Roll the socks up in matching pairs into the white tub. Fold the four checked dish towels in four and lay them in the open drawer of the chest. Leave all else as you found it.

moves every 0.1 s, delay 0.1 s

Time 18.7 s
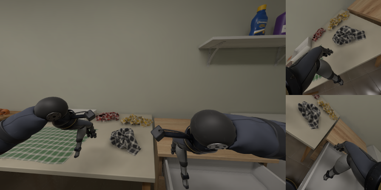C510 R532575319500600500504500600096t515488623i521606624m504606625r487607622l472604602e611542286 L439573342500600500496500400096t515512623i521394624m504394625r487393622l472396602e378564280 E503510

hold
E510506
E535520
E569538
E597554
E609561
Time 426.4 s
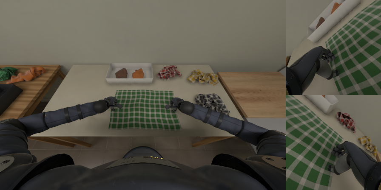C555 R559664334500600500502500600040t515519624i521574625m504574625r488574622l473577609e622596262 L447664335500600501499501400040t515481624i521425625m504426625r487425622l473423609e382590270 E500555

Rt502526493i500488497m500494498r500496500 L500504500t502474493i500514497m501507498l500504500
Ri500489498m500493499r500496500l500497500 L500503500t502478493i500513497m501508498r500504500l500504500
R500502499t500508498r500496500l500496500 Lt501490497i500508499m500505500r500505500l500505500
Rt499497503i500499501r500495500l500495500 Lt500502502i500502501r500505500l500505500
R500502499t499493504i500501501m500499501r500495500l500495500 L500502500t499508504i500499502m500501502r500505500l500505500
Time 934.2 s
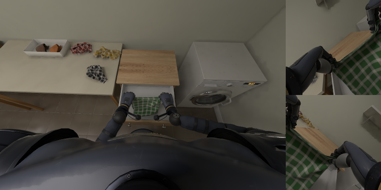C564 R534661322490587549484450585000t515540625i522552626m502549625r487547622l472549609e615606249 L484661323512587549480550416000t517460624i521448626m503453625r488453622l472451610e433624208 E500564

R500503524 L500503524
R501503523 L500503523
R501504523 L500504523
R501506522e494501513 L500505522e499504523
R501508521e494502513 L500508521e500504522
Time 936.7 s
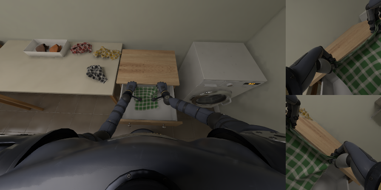C564 R535688360490587549484450585000t515540625i522552626m502548625r487547622l472549609e593616268 L485689361512587549480550416000t517460624i521448626m503453625r488453622l472451610e449629248 E500564

hold
R500504499500500499500 L500504499499499500500
R500508499499500499500 L500508498
R500510499 L500510497499499501500
R500510499499499500500t505539479i496475488m503491495 L500510497499499501500
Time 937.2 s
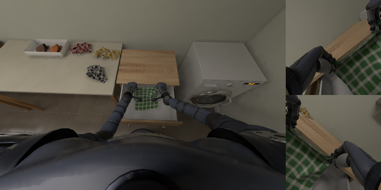C564 R535691360491587548484451586000t515540625i522552626m502548625r487547622l472549609e592617268 L485691361511587548481549415000t517460624i521448626m503453625r488453622l472451610e451629248 E500564

R500510497499499500500t505540478m503490494 L500510496498499501500
R500510496499499499500t505539479 L500509495
R499510496498499499500t503532485i497480491m501492496 L500509494499499500500
R499509495t502524490i497484493m501494497 L501509493498499500500
R500508494498499500500t502522491i498485494 L500508492498499501500
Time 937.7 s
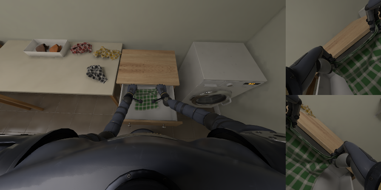C564 R535696358491588546482453586000t515541625i522552626m503549626r487547622l472549609e589618268 L485696358510588546482547414000t517460624i521448626m503453625r488453622l472451610e456629247 E500564

R500507492497499499500 L500507490498499501500
R500506490497499499500 L500507487497498501500
R499507487498499500500 L500506486497498501500
R499507486498498500500 L500506484497499500500e496502488
R499506486497498499500e506498498 L499506483497499500500e493502488
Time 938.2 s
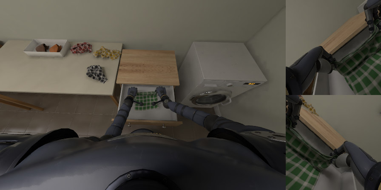C564 R535700353491590542480457588000t517541625i526551626m504550626r487547622l472549609e589619266 L485700352508591542483542411000t517459624i521448626m503453625r488453622l472451610e458629243 E500564

R500507486496499499500 L499508482497498501500e495501488
R500508486497499499500 L500508484497498501500e497500490
R500510486497498499500 L500510484497499500500e496501492
R500510487496498499500 L500510485496499500500e494501493
R500511488496499499500 L500511485496499501500e494501495
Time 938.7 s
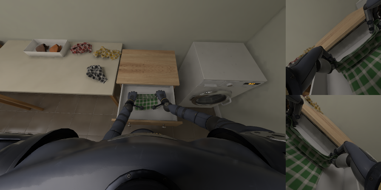C564 R535705345491593536476463590000t517541625i526551626m504550626r487547622l472549609e591618265 L485705342506593537485537408000t517459624i521448626m503453625r488453622l472451610e456630238 E500564

R499512488496499499500 L499512486496499501500e494500496
R499512489496499499500 L500512486496499501500e494500498
R500512490496499499500 L500512487496498501500e493501499
R500512490497499499500 L500512488497499500500e493501501
R500512491497499499500 L500512490497499500500e493501502
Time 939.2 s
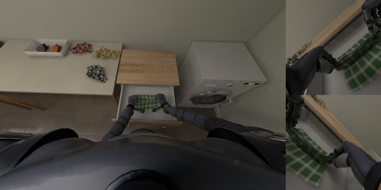C564 R534711339492595529474470592000t517541625i526551626m504550626r487547622l472549609e590619263 L485711335504595530487530405000t517459624i521448626m503453625r488453622l472451610e453630235 E500564

R500511492 L500512491497499500500e494501503
R500511492498499499500 L500512491e494501504
R500511493498499499500 L500511492498500501500e495500504
R500510494498500500500 L500510493498500501500e497500504
R501510494498500500500 L500510494498499500500e498500504
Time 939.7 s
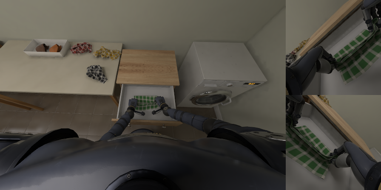C564 R534717334493596525472474592000t517541625i526551626m504550626r487547622l472549609e588621263 L485717330503597526488526404000t517459624i521448626m503453625r488453622l472451610e450630237 E500564

R500510495498499499500 L500510494498499500500e498500504
R500509496 L500510494498500500500e498500505
R500508496499500500500 L499509495e497500505
R500509496499500499500 L500508496498500500500e498500506
R500508496499500499500 L500508496e498500506
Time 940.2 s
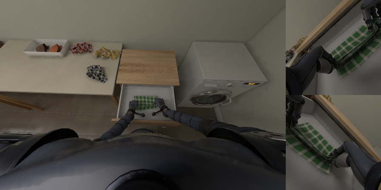C564 R535723331493597523472477593000t517541625i526551626m504550626r487547622l472549609e585622262 L485722327503597523489523403000t517459624i521448626m503453625r488453622l472451610e448630239 E500564

R500505498 Le499500504
R501502499 L499502499
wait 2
Rm500494497 Lt504462478m502511493
Rt500514495i494491497m500499498r500504500l499505501 Lt502472486i498518492m501505496r499496500l499495500
Rt499498498i495504499m499510499r499514501l498512501 Lt499495496i500498499m501490499r500490500l498486501
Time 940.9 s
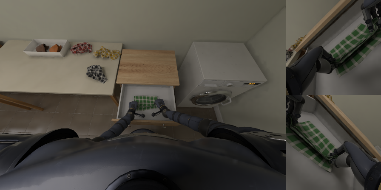C564 R535724331494597522471477593000t517541625i527551626m504550626r487547622l472549609e583623262 L485724326503598522489522403000t517459624i521448626m503453625r488453622l472451610e448630241 E500564

Rt499485500i496517501m500514500r500516500l499518500 Lt498514500i500485499m500482501r499480500l500482500
Rt500482500i498512498m500518500r500518501l501519500 Lt498518501i500483500m501478501r500484500l501483500
Rt500484500i499515499m500513500r501511499l502512499 Lt499520502i499484499m500484500r501492499l501491499
Rt500493500i499506499m500507500 Lt500509500i500493499m500494499r501494500l501494499
Rt500498500m500501500 Lt500502500i500499499r500496500
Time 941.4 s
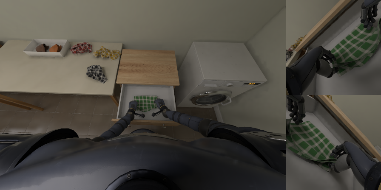C564 R535724331494597522471477593026t515526624i521566625m504568625r487568623l472571610e583623262 L485724326503598522489522403029t515474624i521431626m504431626r487434622l472431610e448630241 E500564

Rr500501500 Lt500499500
Rt500501500
Lt500499500
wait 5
R500500496m500501500l500501500 L500500497
R499500493t500499500r500501500 L500500493t500501500r500499500l500499500
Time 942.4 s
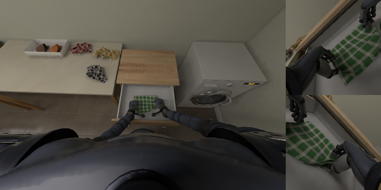C564 R535724330494597522471477593030t515524624i521570625m504569625r488570622l473572609e583623262 L485724325503598522489522403031t515476624i521430625m504430625r487430622l473428609e448630240 E500564

R500499490 L500499490
R500498489i500501500m500501500r500501500l500501500 L500498489i500499500m500499500r500499500
R499498490r500501500 L499498489r500499500
R499498491t500499500i500502500m500501500r500501500l500501500 L499498490t500501500m500498500r500499500l500499500
R500497492i500501500m500501500 L499497492500499500500
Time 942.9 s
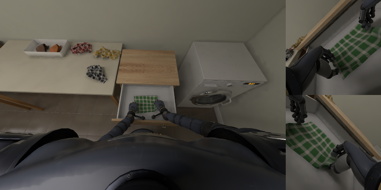C564 R534724326494597522471477593032t515523624i521570625m504571625r488571622l473573609e585623259 L485724320503598522489522403033t515477624i521429625m504429625r487429622l473427609e447630236 E500564

R500496493500499500500 L500496494
R500495496 L500495495
R500493497 L500492497
R500491498 L500491498
R499489499 L500490499
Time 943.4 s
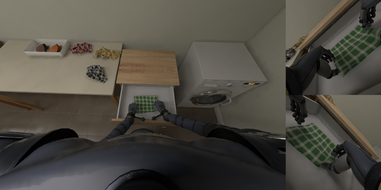C564 R534720323494597522470477593034t515523624i521571625m504571625r488572622l473573609e590621257 L485720317503598522490522403034t515477624i521429625m504428625r487428622l473427609e445630230 E500564

R500489499 L500489500
R500490499 L500489499
R500491499 L500491499
R500491500 L500492500
L500495500
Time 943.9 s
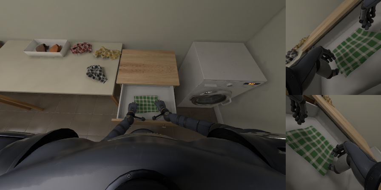C564 R534715322494597522470477593034t515523624i521571625m504571625r488572622l473573609e594620256 L485715317503598522490522403034t515477624i521429625m504428625r487428622l473427609e443630228 E500564

L500498500
hold
hold
R502490500500502501500 L497491504501502500500
R504481499501504501500e514492500 L495481508501504500500
R506476499501505500500 L493476510501505500500
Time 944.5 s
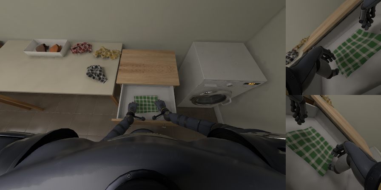C564 R534713322494597522472477593034t515523624i521571625m504571625r488572622l473573609e596619256 L484713318503597523488523403034t515477624i521429625m504428625r487428622l473427609e441630227 E500564

R507473500501505500500 L492474511502505500500
R509469501501505501500 L490470511502506500500
R510466502502506501500t500499500i500501500m500501500r500501500l500501500 L489466511502506500500t500501500i500499500r500499500l500499500
R513463502503504501500 L487463511502504499500
R514461502503501501500t500498500m500501500r500502500l500502500e525481498 L485461511503502499500t500502500i500498500m500499500r500498500l500498500e467490507
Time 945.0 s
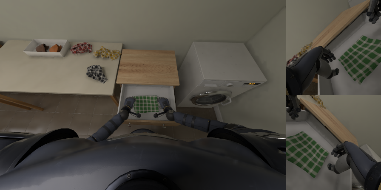C564 R539697323495597525481474595034t515523624i521571625m504572625r488572622l473573609e606613254 L480697324505597525479526406034t515478624i521429625m504428625r487428622l473426609e424627231 E500564

R517460504504500501500i500501500e526477500 L483460510504501499500e469489505
R518461506504500501500t500498500i500501500m500501500e525477500 L482461510504500499500m500498500e472488504
R519463508504500501500i500501500 L481463509504500499500
R519466508503500500500i500501500m500501500r500501500l499501500 L482465508503500499500t500501500i500499500r500499500l500499500
R517469507503500500500m500501500 L483469506503500499500
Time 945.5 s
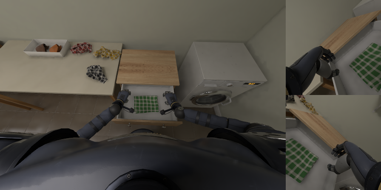C564 R548676326494595532483468593038t515520624i521573625m504573625r488574622l473575609e619601253 L471676329507595532477532408038t515479624i521427625m504426625r487426622l473425609e408621233 E500564

R516473507503500501500t500499500i500501500m500501500l500501500 L485473505503500499500t500501500l500499500
R515477507503500501500l500501500 L486477504502500499500
R513480506 L488480503502500500500
R507488503501500500500 L493487502
hold
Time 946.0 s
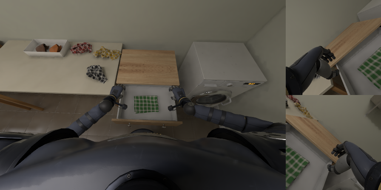C564 R557661330493593536483463591040t515519624i521574625m504574625r488574622l473577609e627591252 L462661332508593536478537410039t515480624i521426625m504426625r487426622l472424609e398615234 E500564

hold
hold
E500492
E500474
R500500500 E500455
E500450
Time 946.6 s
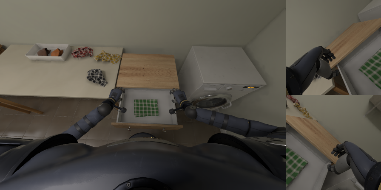C559 R557662328493593537483463591040t515519624i521574625m504574625r488574622l473577609e627592250 L462662331508593536478537410039t515480624i521426625m504426625r487426622l472424609e398617233 E500559

E500464
hold
hold
hold
hold
hold
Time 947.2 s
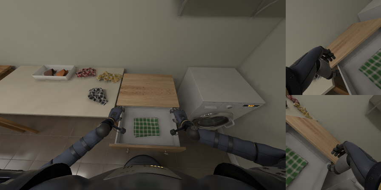C552 R557665326493593537483463591040t515519624i521574625m504574625r488574622l473577609e627595249 L462665329508593536478537410039t515480624i521426625m504426625r487426622l472424609e398619231 E500552

hold
B500500501
B500500505
B500500512
B500500520
B500500527
L498500500 B500500534
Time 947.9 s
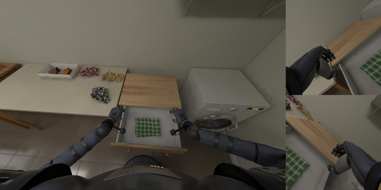C552 R557665326493593537483463591040t515519624i521574625m504574625r488574622l473577609e627595249 L462665329508593536478537410039t515480624i521426625m504426625r487426622l472424609e398619231 E500552

R499500501 B500500541
B500500548
B500500554
B500500560
B500500565
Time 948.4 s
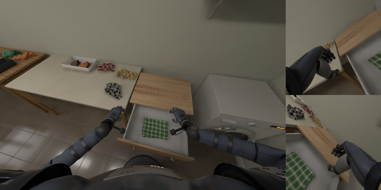C552 R557665327493593537483463591040t515519624i521574625m504574625r488574622l473577609e627595249 L462665329508593536478537410039t515480624i521426625m504426625r487426622l472424609e398619230 E500552

L499500499 B500500570
B500500573
R499499500 B500500577
B500500580
L500500500500499500500 B500500582
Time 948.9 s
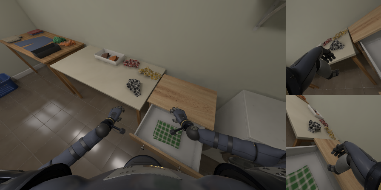C552 R557665327493593537483463591040t515519624i521574625m504574625r488574622l473577609e628595245 L461665329508593536478537410039t515480624i521426625m504426625r487426622l472424609e398619233 E500552

B500500583
B500500584
B500500584
B500500583
B500500582
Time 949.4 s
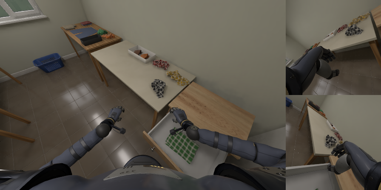C552 R557665327493593537483463591040t515519624i521574625m504574625r488574622l473577609e627595249 L462665329508593536479537410039t515480624i521426625m504426625r487426622l472424609e398619230 E500552

B500500580
B500500576
B500500572
B500500569
B500500564
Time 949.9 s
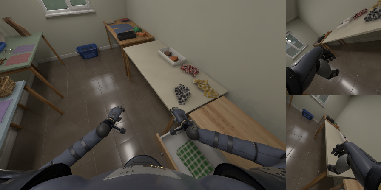C552 R557665327493593537483463591040t515519624i521574625m504574625r488574622l473577609e627595249 L462665329508593536479537410039t515480624i521426625m504426625r487426622l472424609e398619230 E500552

B500500559
B500500553
L501500500 B500500546
R501500499 B500500539
B500500532
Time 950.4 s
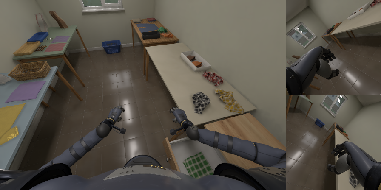C552 R557665327493593537483463591040t515519624i521574625m504574625r488574622l473577609e628595247 L462665329508593536479537410039t515480624i521426625m504426625r487426622l472424609e398619232 E500552

B500500526
B500500518
R501500500 L501500500500501500500 B500500510
B501500503
B505500500
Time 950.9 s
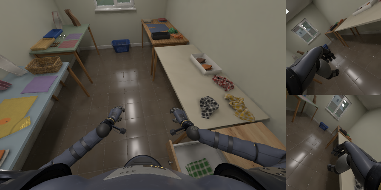C552 R557665327493593537483463591040t515519624i521574625m504574625r488574622l473577609e627595249 L462665329508593536478537410039t515480624i521426625m504426625r487426622l472424609e398619230 E500552

B511500499
B519500500
L500501503 B526500500
B532500500
B538500500
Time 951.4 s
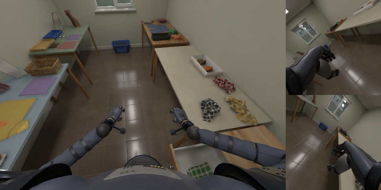C552 R557665327493593537483463591040t515519624i521574625m504574625r488574622l473577609e627595249 L462665329508593536478537410039t515480624i521426625m504426625r487426622l472424609e398619231 E500552

B544500500
B550500500
B555500500
B559500500
B562500500
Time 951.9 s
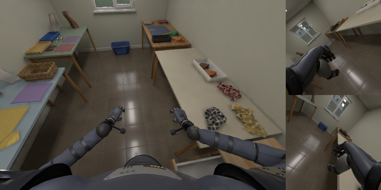C552 R557665327493593537483463591040t515519624i521574625m504574625r488574622l473577609e627595246 L462665329508593536478537410039t515480624i521426625m504426625r487426622l472424609e398619228 E500552

B566500500
B569500500
B571500500
B572500500
B572500500
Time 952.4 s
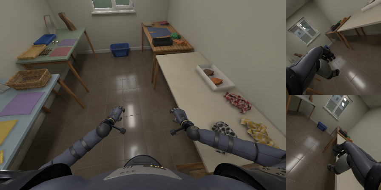C552 R557665327493593537483463591040t515519624i521574625m504574625r488574622l473577609e627595245 L462665329508593536478537410039t515480624i521426625m504426625r487426622l472424609e398619227 E500552

B572500500
R500500499 B572500501
B571500501
B569500500
B566500500
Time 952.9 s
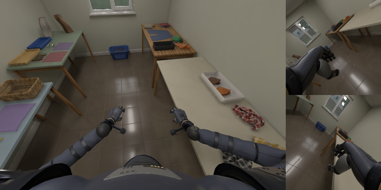C552 R557665326493593537483463591040t515519624i521574625m504574625r488574622l473577609e627595245 L462665329508593536478537410039t515480624i521426625m504426625r487426622l472424609e398619227 E500552

B562500500
B558500500
B554500500
B549500500
B544500500
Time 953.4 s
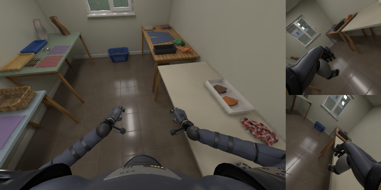C552 R557665326493593536483463591040t515519624i521574625m504574625r488574622l473577609e627595246 L462665329508593536478537410039t515480624i521426625m504426625r487426622l472424609e398619228 E500552

B538500500
B531500500
B525500500
B518500500
B511500500
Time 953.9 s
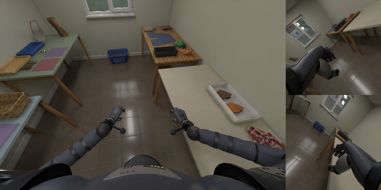C552 R557665326493593536483463591040t515519624i521574625m504574625r488574622l473577609e627595247 L462665329508593536478537410039t515480624i521426625m504426625r487426622l472424609e398619229 E500552

hold
B501500497
B500500490
B500500481
B500500474
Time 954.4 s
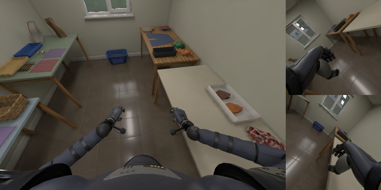C552 R557665327493593537483463591040t515519624i521574625m504574625r488574622l473577609e627595250 L462665329508593536478537410039t515480624i521426625m504426625r487426622l472424609e398619230 E500552

R501500500 L501500501 B500500467
B500500460
R501500499 B500500453
B500500447
L501500500 B500500442
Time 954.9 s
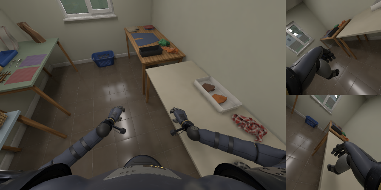C552 R557665326493593537483463591040t515519624i521574625m504574625r488574622l473577609e627595251 L462665329508593536478537410039t515480624i521426625m504426625r487426622l472424609e398619228 E500552

B500500437
R501500500 B500500432
B500500427
B500500424
B500500421
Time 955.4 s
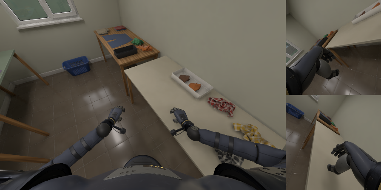C552 R557665326493593537483463591040t515519624i521574625m504574625r488574622l473577609e627594252 L462665329508593536478537410039t515480624i521426625m504426625r487426622l472424609e398619227 E500552

B500500419
B500500417
B500500416
B500500416
B500500416
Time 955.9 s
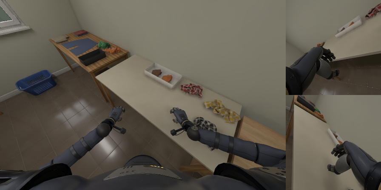C552 R557665326493593537483463591040t515519624i521574625m504574625r488574622l473577609e627594252 L462665329508593536478537410039t515480624i521426625m504426625r487426622l472424609e398619227 E500552

B500500417
B500500419
B500500421
B500500424
B500500428
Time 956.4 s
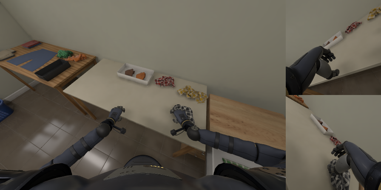C552 R557665326493593537483463591040t515519624i521574625m504574625r488574622l473577609e627594252 L462665329508593536478537410039t515480624i521426625m504426625r487426622l472424609e398619228 E500552

B500500433
B500500438
B500500443
B500500449
B500500455
